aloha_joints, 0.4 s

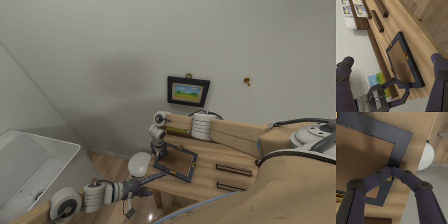R joints 51 10 -64 42 -67 -37 54, 419 -187 36, 1 0 -100, 62 78 1, 0, tips 0 -8 145, 0 4 144. L joints 49 17 -96 84 -24 9 43, 256 -88 147, -18 -85 -49, 1 50 -87, 126, tips 0 75 146, 0 -74 147. Torso joints 687. Base. Head -31 43. Camera 84 -41 741, 62 -38 -69, -52 -85 0
[0.851, 0.294, -1.668, 1.460, -0.418, 0.165, 0.751, 1.00, 0.000, 0.075, 0.146, 0.000, -0.074, 0.147, 0.882, 0.166, -1.114, 0.740, -1.168, -0.651, 0.939, 0.00, 0.000, -0.008, 0.145, 0.000, 0.004, 0.144, 0.687, 0.000, 0.000, 0.000, -0.549, 0.759]

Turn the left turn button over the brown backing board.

[0.854, 0.292, -1.666, 1.458, -0.421, 0.166, 0.754, 1.00, 0.000, 0.075, 0.146, 0.000, -0.074, 0.147, 0.933, 0.234, -1.343, 0.797, -1.138, -0.469, 0.271, 0.00, 0.000, -0.003, 0.144, 0.000, -0.003, 0.143, 0.686, 0.000, 0.000, 0.000, -0.547, 0.760]
